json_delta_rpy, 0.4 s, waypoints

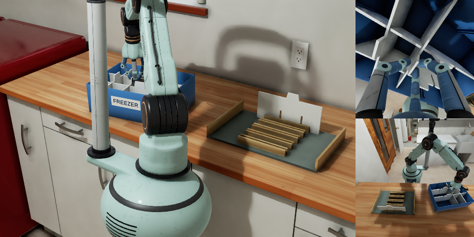R 357 444 135, 1 4 -100, 20 -98 -3, 15, tips 0 -18 147, 11 9 146, -11 9 146. Base. Camera -988 -792 882, 71 54 -46, 60 -80 -2

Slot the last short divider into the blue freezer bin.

{"arm": {"position": {"x": 9.9, "y": -30.0, "z": 60.0}, "grip": 0.32, "thumb": {"thumb_x": 0.0, "thumb_y": -13.0, "thumb_z": 0.0}, "index": {"index_x": 15.8, "index_y": 6.8, "index_z": 0.1}, "middle": {"middle_x": -16.3, "middle_y": 7.7, "middle_z": -0.2}}, "base": {"forward": 0.0, "left": -0.1, "turn_left": 0.0}}
